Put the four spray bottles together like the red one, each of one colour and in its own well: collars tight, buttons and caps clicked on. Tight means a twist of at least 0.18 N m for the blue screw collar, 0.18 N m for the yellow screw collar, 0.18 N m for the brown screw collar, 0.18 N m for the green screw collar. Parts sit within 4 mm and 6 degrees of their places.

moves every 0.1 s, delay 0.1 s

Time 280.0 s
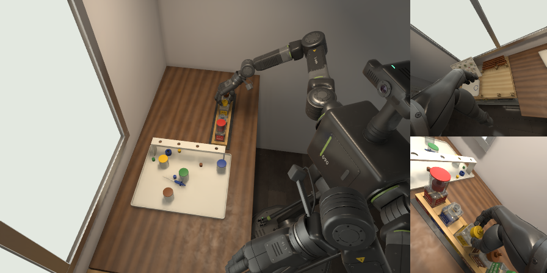C553 R519758506500600500401500483029t514524624i524568625m506569625r491540558l478541553e610674508 L520650285500600500596500529096t515512623i521394624m504394625r487393622l472396602e586657257

R500499499500480499500t501493500i500508500m500507500r500500503
R500499499500471500500r500499504l500500502
R500499498500466500500t500497500l500500502
R500499498500457500500
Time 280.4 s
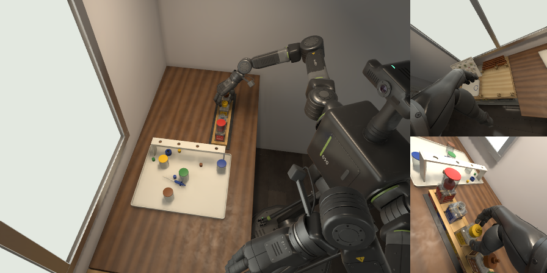C553 R519759506500600500414500449043t515518624i524576625m506576625r491539562l478540555e609682509 L521650285500600500596500529096t515512623i521394624m504394625r487393622l472396602e586657257

R499498498500448500500r500500502l500500502
R498498499500443500500r499501504l501499504
R498499499500441500500
R499499499500442499500r500501501
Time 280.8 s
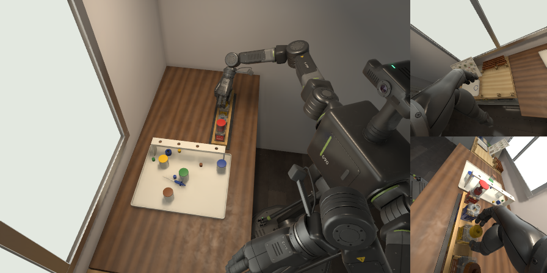C553 R518758506499600500475500403044t515517624i524576625m506576625r490540566l479539559e590686509 L520650285500600500596500529096t515512623i521394624m504394625r487393622l472396602e586657257

R500499499501442499500
R500499498501442499500
R501499499501441499500t500503500i500498500m500498500r500500501
R501499499501441499500t500505500i500496500m500496500e463495487
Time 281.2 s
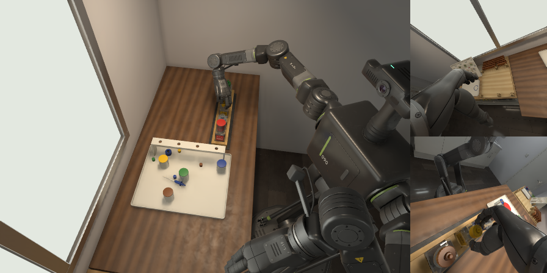C553 R518758506499600500555500416043t515518624i524576625m506576625r490540566l479539559e569683504 L520650284500600500596500529096t515512623i521394624m504394625r487393622l472396602e586657257

R501500499501445499500m500496500
R500499499501464499500t500504500i500496500m500496500
R501500500501484499500t500504500i500497500m500496500
Rt500504500i500497500m500496500
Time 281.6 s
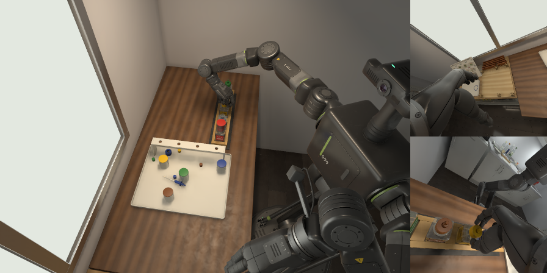C553 R518758506500600500590500456032t515523624i524570625m506570625r490540567l479539560e563682501 L520650284501600500596500529096t515512623i521394624m504394625r487393622l472396602e586657256

Rt500504500i500497500m500496500
Rt500504500i500497500m500496500
Rt500499500i500497500m500501500
Rt500501500i500501501m501500500
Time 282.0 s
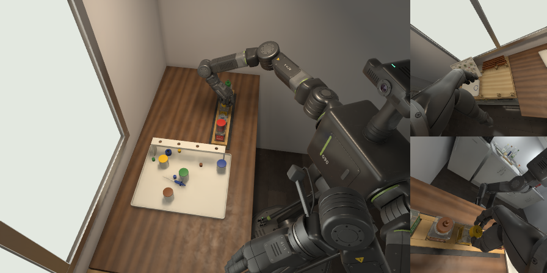C553 R518758506500600500590500456027t515525625i524568625m506568625r490540567l479539560e563682501 L520650285500600500596500529096t515512623i521394624m504394625r487393622l472396602e586657256

Rt500507499i499499500m500497499r500500499l500500499
R501499499500504500500t501510498i499497499m500495499r500500497l500500497
R501499499500523500500t500508498
R501499500500544501500t500508498m500495498r500500497l501500497
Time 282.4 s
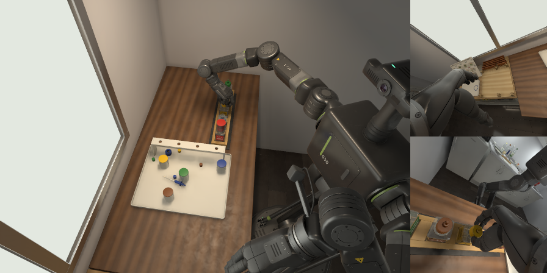C553 R518758506500600500584500445025t515527624i524568625m506568625r490540564l479539557e563682502 L520650284501600500596500529096t515512623i521394624m504394625r487393622l472396602e586657256

R501499500500556501500t501510497i500496499m500494498r500500497
R501499500500559500500t502511497i499495499l501501498
R501499500500558500500t502513497m500493498r500500497l500500498e546507514 Le500500500
R501499499500558501500t502514496i499494498m499492497l500500498
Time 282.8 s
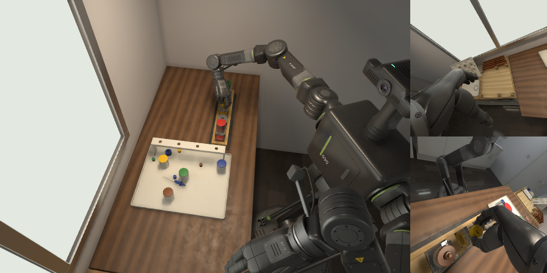C553 R518758506501600501518501402025t514528624i524568625m506568625r491540561l479540554e577684507 L520650285500600500596500529096t515512623i521394624m504394625r487393622l472396602e586657256

R501499498499559501500r499500497l500500498
R502499499500559501500l500501498
R501499499500558501500i499494499r500501498
R500498499500556501500t502510497i499495499m500494498r500501499
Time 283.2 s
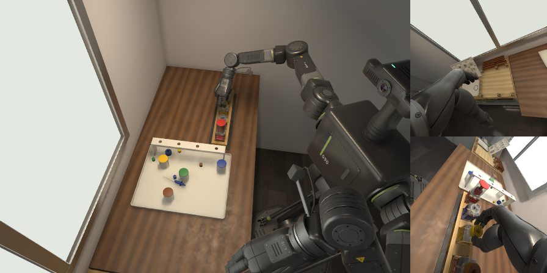C553 R518759506501600500439501421024t514528624i524568625m506567625r490540558l479540552e601686509 L521650285500600500596500529096t515512623i521394624m504394625r487393622l472396602e586657256

R500498499500549501500t501503500i500498500m500498500r500500501
R499499499501539501500t500499500i500501500m500501500l500499501
R499499499501535501500t500499500m500501500
R499499498500526501500t500499500i500502500m500502500
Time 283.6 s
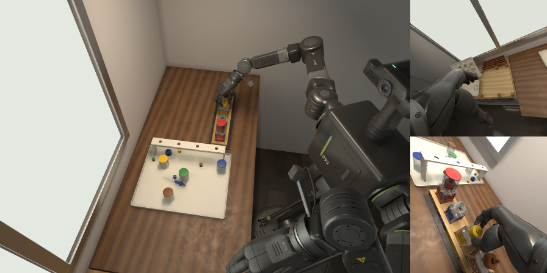C553 R518759506500600501404501471027t514526624i524569625m506568625r490540559l478540553e610677509 L521650285500600500596500529096t515512623i521394624m504394625r487393622l472396602e586657256

R500498498499514501500t500498500i500502500m500503500
R500498499500498500500t500493500i500506500m500506500r500500501l500500501
R500499499500482499500t501492500i500506500m500506500r500500502l500500502
R499500499500472500500
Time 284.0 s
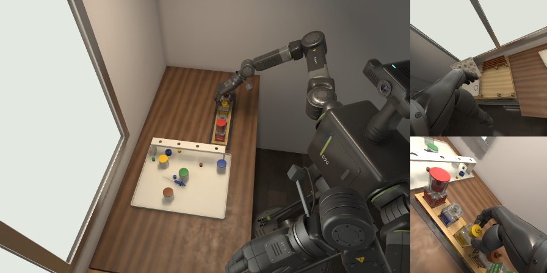C553 R519759506501600500404501472039t514520624i524575625m506574625r490540560l478540554e610677509 L520650285500600500596500529096t515512623i521394624m504394625r487393622l472396602e586657257

R499499498500467500500r500500502l500500503
R500499498500458500500m501501500r500500502l500500503
R500499498500449500500r500500502l500500503
R499498499500443500500r500500502l501500502
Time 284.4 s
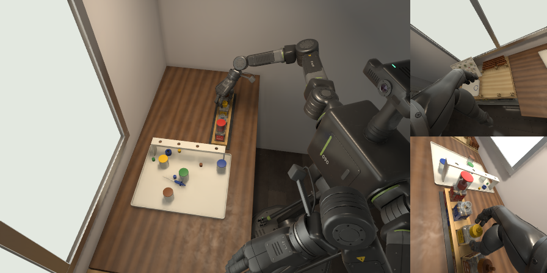C553 R519759506500600500436500423043t515518624i524576625m506576625r490540562l478539557e602686509 L521650285500600500596500529096t515512623i521394624m504394625r487393622l472396602e586657256

R499498499500442500500r500500502l501500502
R499498499500442500500r500500502
R499499499501442499500r500500502
R500499498501441499500
